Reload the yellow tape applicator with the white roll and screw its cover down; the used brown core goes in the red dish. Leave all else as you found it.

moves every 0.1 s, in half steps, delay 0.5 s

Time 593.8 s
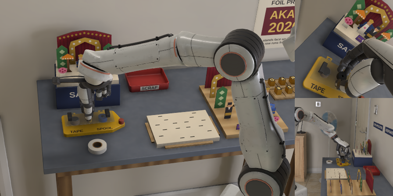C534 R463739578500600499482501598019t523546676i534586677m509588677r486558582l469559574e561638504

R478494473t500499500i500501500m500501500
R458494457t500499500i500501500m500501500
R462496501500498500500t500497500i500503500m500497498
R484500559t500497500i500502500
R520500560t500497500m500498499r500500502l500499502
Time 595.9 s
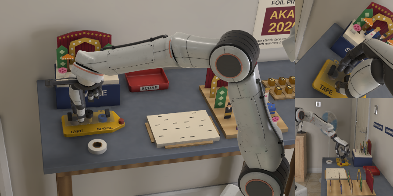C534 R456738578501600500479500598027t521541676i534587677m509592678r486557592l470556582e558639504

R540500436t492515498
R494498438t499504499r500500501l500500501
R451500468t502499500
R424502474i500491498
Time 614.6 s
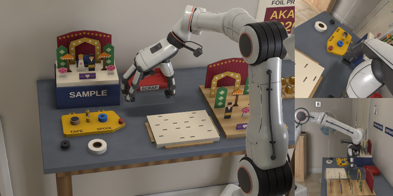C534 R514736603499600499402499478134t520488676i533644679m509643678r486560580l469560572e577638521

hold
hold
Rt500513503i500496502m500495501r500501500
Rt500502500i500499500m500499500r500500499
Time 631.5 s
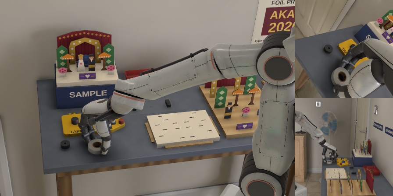C534 R472748549500600500439500579050t522531676i534601677m509603677r486557589l470556581e581633494

R454482563500474500500
R447492572500470500500
R444498576500470502500r499502499l500501499
R449502572501472504500
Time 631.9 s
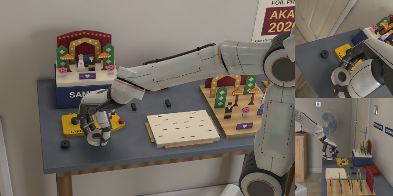C534 R472738549500600500437500578049t522531676i534601678m508602677r486558584l470558576e586633492

R458508562501476504500
R468514545500482502500
R483520525500488502500
R497522506501494504500
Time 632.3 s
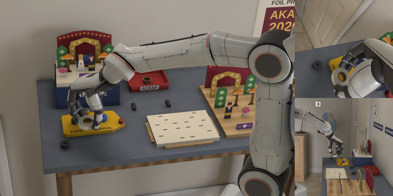C534 R462733562501600500424501564050t521531676i534601678m508602677r486559580l469559573e576634498

R504512499503498504500
hold
hold
hold
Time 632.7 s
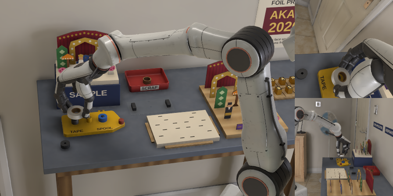C534 R453735575501600499413501549049t521531676i534601678m508602677r485560580l469559573e564637507

R502500500
hold
R502500498
hold
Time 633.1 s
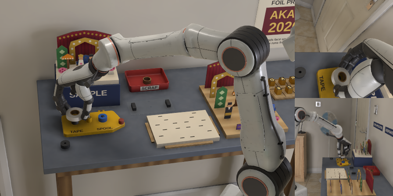C534 R452738576500600500411500546049t521531676i534601678m508602677r485560580l469560573e563638508

hold
R502504500
R502512500
R502520500
R502520500
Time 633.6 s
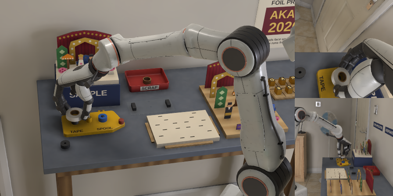C534 R452738576500600500412500547049t521531676i534601678m508602677r485560580l469560573e563638509

R502520500
R502516500
R502508500
R502502500
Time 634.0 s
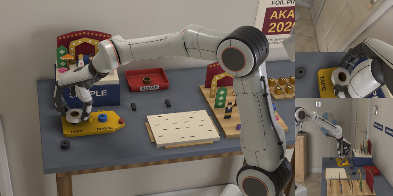C534 R452740576500600500412500547049t521531676i534601678m508602677r485560580l469560573e563638509

hold
hold
Rt500507499i500497499m500496499
R502500500t500499500i500499500m500499500
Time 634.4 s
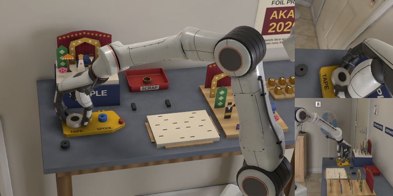C534 R452744576500600500412500547050t521531676i534601678m508602677r485560580l469560573e562639510

Ri500501500m500501500
R502496498t500498500i500502500m500502500
R502486498t500498500i500503500m500502500
R504470499500498500500t500497500i500503500m500503500
R510448501t500492500i500508500m500508500r500499502l501498503
R522438501500496500500t500488500i500513500m500513500r500497509l500498504
R551452503500486500500t500484500i500517500m500516500l501497508
R579476505498478500500t500483500i500517500m500517500r500499505l500499505
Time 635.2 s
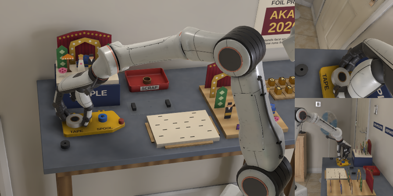C534 R452744576500600500412500547054t521528677i534603678m508604678r485560580l469560573e561639510

R596492507498474500500t500483500i500517500m500517500r500500503l500500504
R600496508498474498500t500483500i500516500m501517500r500500503l501500502
R604500510498474498500t500483499i500517500m501517500l501500502
R603500512500474498500t500486498i500513499m500514500r500500503l501500502
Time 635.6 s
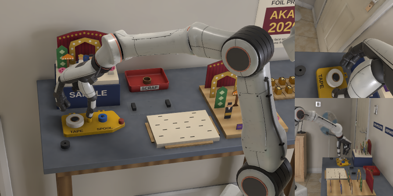C534 R455733576500600501410499544075t521518677i534614678m508615678r486558586l469557576e566637507

R601502518500472498500i500507499r500500503
R599502527498472498500l501499502
R593502542497472496500m500501500
R584502555497474496500
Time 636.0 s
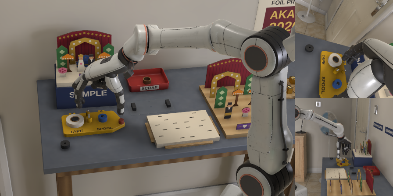C534 R476731578499600500403499526121t521496677i534638678m509638678r486557591l469556582e576634503

R570502571497476496500
R556502583497476496500
R541506581497478496500
R534512570499480496500
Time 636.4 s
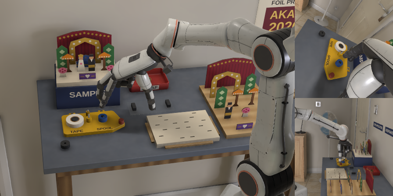C534 R497731582498600501400498505136t521485675i534647677m509649678r486557594l470556584e582633501

R522518545499488496500
R509520519500496498500
R503514504
hold
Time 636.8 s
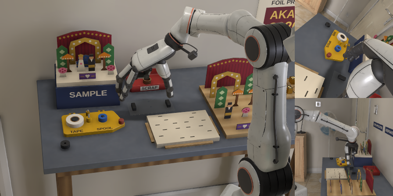C534 R511731597498600500401499486136t521485675i534648677m509649678r486557594l470555585e579636512

hold
hold
hold
hold
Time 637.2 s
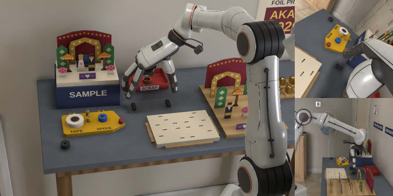C534 R515735606500600499402499478136t521485675i534648677m509649678r486557594l470555585e577640524

R500498498
hold
hold
hold
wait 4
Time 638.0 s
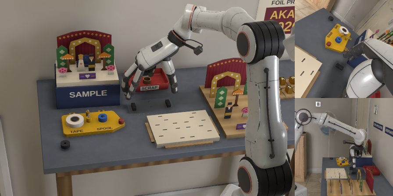C534 R515735606500600500402500479136t521485675i534648677m509649678r486557594l470555585e577640524

hold
R500512500
R500526500
R502540498500498500500
R502546498
R502540500
R500524500
R500510498
hold
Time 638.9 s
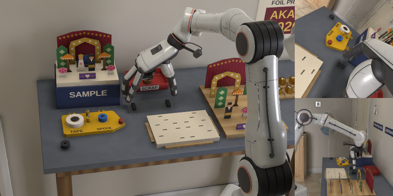C534 R515740606500600500402500479136t521485675i534648677m509649678r486557594l470555585e576640525

hold
hold
hold
hold
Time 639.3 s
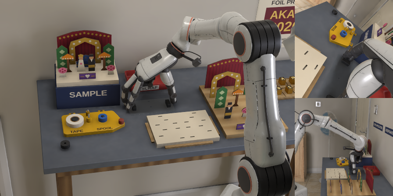C534 R515747606500600499402500478136t521485675i534648677m509649678r486557594l470555585e575642528

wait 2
Rt500505502i500499501m500499500
Rt500511502i500495501m500495500
Ri500494501
Rt500501501i500498501m500495500
Rt501505501i499496501m500498500r500500499
Rt501514503i499492502m500496501r500500496l500501497
Rt500522504i499490502m500493501l501500496
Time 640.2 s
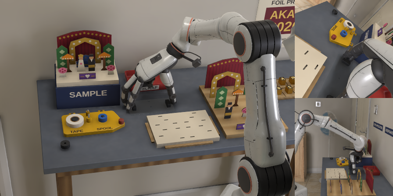C534 R515747606500600500402500478136t521486676i534646678m509649678r486557594l470555585e575642528

R502488500i499489503m500492501r500500496l501501496
R502474498m500491500r500500496l501501496
R499450496m500490501r500500496
R499428492r500501496l500501497
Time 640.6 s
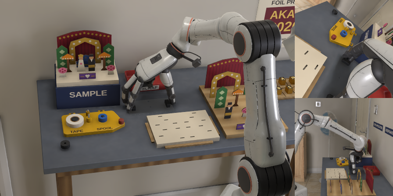C534 R515747606500600500402500478135t521489676i534645678m509645678r486557594l470556584e575642528

R492430469t501520503m500491501r500501496l500501497
R479450434
R466470412i500489502r500501496l500501497
R457486409
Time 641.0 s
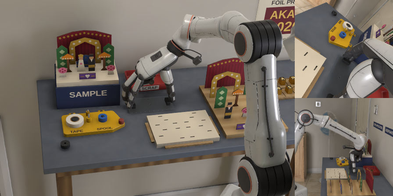C534 R515744606500600500402500478134t521490677i534645678m509646678r486557588l470557579e576641527

R439498424
R419500441r500502498l500501498
R406500461
R400498475
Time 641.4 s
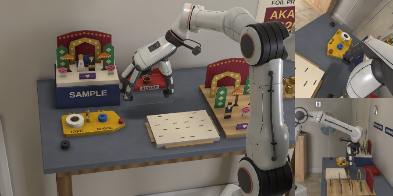C534 R511731596500600500402500478134t521491677i534645678m509646678r486558584l469558575e578637518

R397498488r499502499
R396498494
R404502495
R417508497
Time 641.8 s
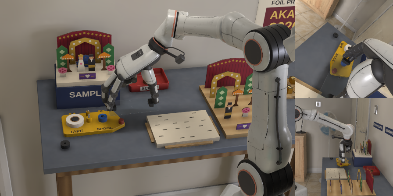C534 R496730581501600500402501478134t521491677i534645678m509646678r486559580l469559573e578635508

R443516498
R474522500
R494516501
hold
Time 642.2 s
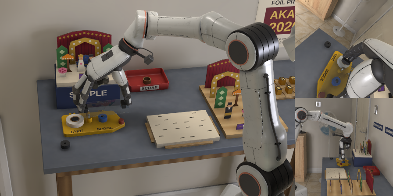C534 R474730579502600500403502478134t521491677i534645678m509646678r486561579l469560572e569638514

R502500502
hold
hold
hold
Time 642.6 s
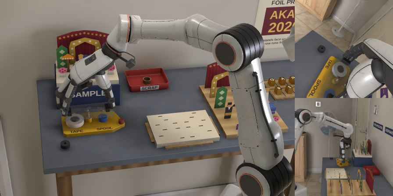C534 R463734578501600500403501478134t521491677i534645678m509646678r486561579l469560572e562641518

hold
R502498502
hold
hold
R502502500
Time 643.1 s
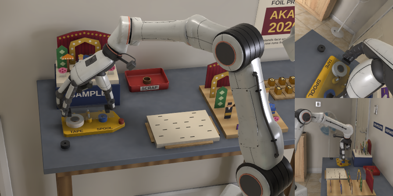C534 R463735578500600500402500478134t521491677i534645678m509646678r486561579l469560572e562641518

R502508502
R502514502
R502516502
R502516500
R502514500
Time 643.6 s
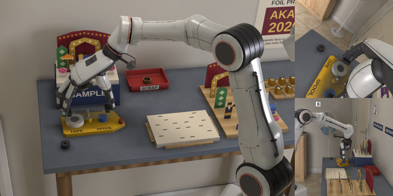C534 R463735579500600500402500478134t521491677i534645678m509646678r486561579l469560572e562641519

hold
R502500500
hold
hold
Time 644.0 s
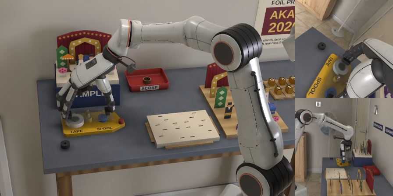C534 R463738579500600500402500478134t521490677i535645678m509646678r486561579l469560572e561642520

Rt500510502i499495501m500495500
Rt500499500i500499500m500499500
R502498500i500501500m500501500
R502496500t500499500i500502500m500502500
R502484500t500499500m500502500
R502470498t500498500i500502500
R502464498t500496499i500502499m500501500r500499502l500499502
R502468498i500501500m500501500r500498506l500499504
R502480500i499500500m500501500r501495507l501497508
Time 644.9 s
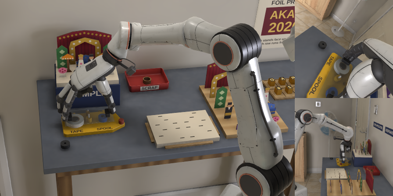C534 R463740579500600500402500478136t521488676i534646677m509646678r486561579l469560572e561642520

Rr500498508l501498504
Rl502497505
Rr500501505l501498504
R500498498500502500500t500503501i500494501m500498500r500500505l501499505
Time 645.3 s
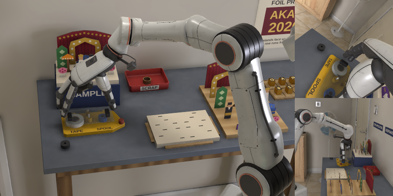C534 R463735579500600500402500478136t521486676i535649677m509648678r486561580l468560572e562641519

R496494488500504500500t500508502i500488501m500492500
R491492475500506500500t500512502i500486501m500488500
R478492455502512502500t500511501i500488500m500488500
R467496436502518502500t500510500i500489500m500488500
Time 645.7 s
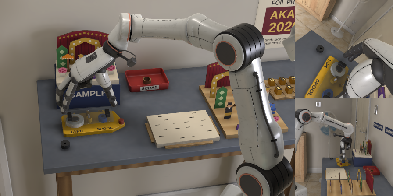C534 R463733579500600500402500478136t521484675i534649677m509649678r486557589l469556579e562641518

R461498419500520500500t500509499i500489500m500488500
R458498413500520500500t500509499i500488500m500488500
R461500419500518502500t500510500i500489500m500488500
R466504428500516502500t500512500i500488500m500488500
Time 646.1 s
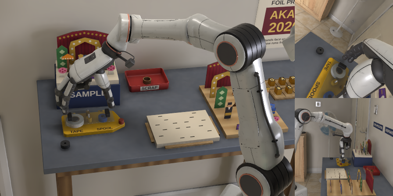C534 R462732577500600500402500481125t521492677i533636678m509641678r486557594l470555584e563640517

R477512453500512502500t500512500i500488500m500488500
R491516479500506502500t500510500i500488500m500488500
Rt500510500i500489500m500488500
R502502498t500510500i500495500m500490500
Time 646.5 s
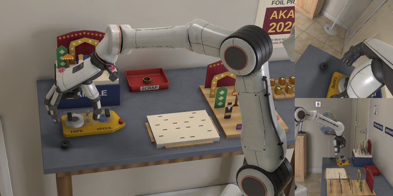C534 R453732561501600500400501495097t521505677i533621678m509625678r486557594l470555584e565637508

R502498500t500510500i500496500
R502498500500500500500t500499500m500499500
Rt500503499i500496499m500497499r500500499l500500499
Rt500502500i501500500m500499500r500499500l500500501
